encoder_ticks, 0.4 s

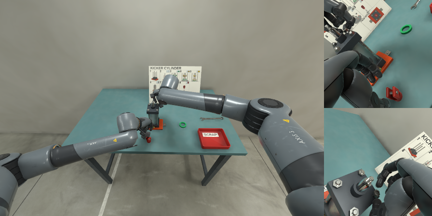R joints 77 35 -78 82 57 -52 49, 691 24 166, 0 0 -100, 91 42 0, 12, tips 17 27 108, 26 66 108, 6 44 75, -13 40 67. L joints 39 56 -62 121 29 -61 57, 532 86 88, 0 0 -100, -93 37 0, 44, tips 16 -16 123, 26 -77 124, 6 -77 125, -15 -77 121. Torso joints 673. Base. Head 0 42. Camera 134 0 635, 74 0 -67, 0 -100 0
2919,2449,1157,2981,2699,1452,2600,12,17,27,108,26,66,108,6,44,75,-13,40,67,2486,2690,1339,3426,2374,1352,2693,44,16,-16,123,26,-77,124,6,-77,125,-15,-77,121,673,0,0,2048,2049,2526

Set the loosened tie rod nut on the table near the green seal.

2921,2440,1157,2975,2680,1434,2641,12,17,27,108,26,66,109,6,44,75,-13,40,67,2486,2690,1339,3426,2374,1352,2693,45,16,-16,123,26,-77,124,6,-77,124,-15,-77,121,673,0,0,2048,2049,2526
